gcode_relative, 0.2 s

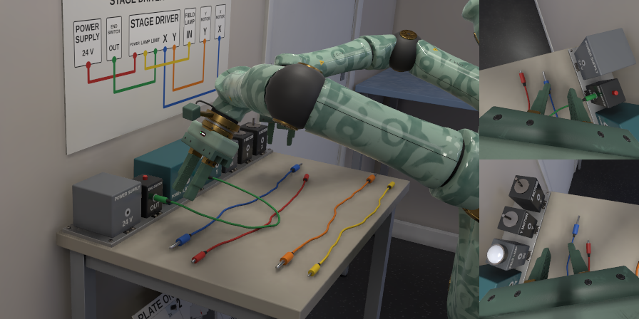R 615 -178 100, 25 -43 -87, -89 -46 -3, 35. L 623 227 98, 26 42 -87, 87 -49 3, 35. Base. Camera 30 1181 541, 43 -84 -32, -88 -47 6

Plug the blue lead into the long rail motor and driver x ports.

T1 G91 G1 X-9.8 Y-36.5 Z-4.4 A-0.8 B0.6 C-11.4 S34.7
T2 G91 G1 X-7.8 Y7.3 Z-3.1 A0.6 B0.4 C10.9 S34.8
